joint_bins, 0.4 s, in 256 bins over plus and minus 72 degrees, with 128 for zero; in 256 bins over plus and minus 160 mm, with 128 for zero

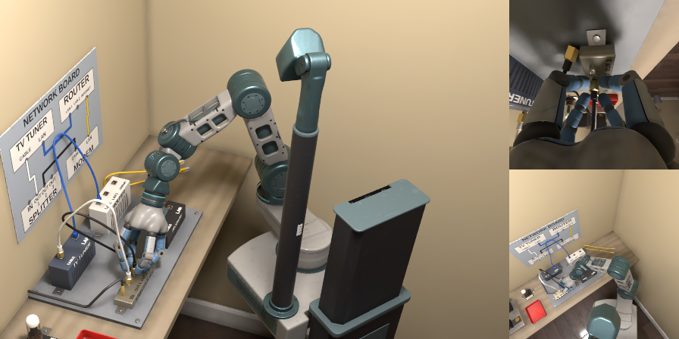R joints 4 -73 14 121 -31 20 -85, 214 424 65, -34 47 -81, -91 4 40, 28, tips 0 -23 157, 23 0 157, 0 24 157, -23 0 158. Torso joints 552. Base. Camera -909 913 1312, 64 -47 -61, -55 -83 7

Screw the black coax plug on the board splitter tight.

128 129 129 127 126 129 127 44 128 128 128 128 128 128 128 128 128 128 128 128 128 128 128 128
